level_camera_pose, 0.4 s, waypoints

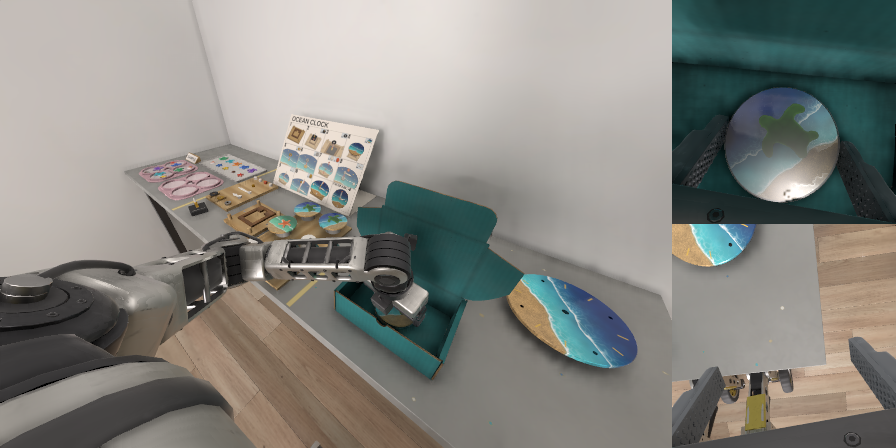R 418 183 0, 9 98 15, 83 0 -55, 104. L 131 425 286, 27 93 27, 69 1 -72, 90. Base. Camera 451, 0 59 81, 100 0 0
R604546250509598515583500445104 L533606322527593527569501428090 B500500500

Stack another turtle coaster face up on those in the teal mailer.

L533604321527593525568500427104
